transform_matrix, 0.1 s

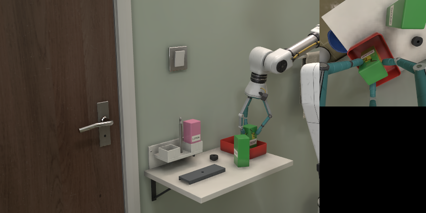R 503 -153 898, 19 1 -98, 82 55 16, 51, tips 0 -32 199, 26 16 199, -28 17 199. Camera -567 992 1351, 81 -55 -22, -57 -82 -3
matrix: -0.542 0.818 0.190 0.503 0.835 0.551 0.009 -0.153 -0.097 0.164 -0.982 0.898; gripper: 0.051; thumb: 0.000 -0.032 0.199; index: 0.026 0.016 0.199; middle: -0.028 0.017 0.199

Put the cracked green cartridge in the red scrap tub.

matrix: -0.542 0.819 0.190 0.503 0.835 0.551 0.009 -0.153 -0.097 0.164 -0.982 0.898; gripper: 0.055; thumb: 0.000 -0.035 0.199; index: 0.028 0.017 0.198; middle: -0.030 0.018 0.199
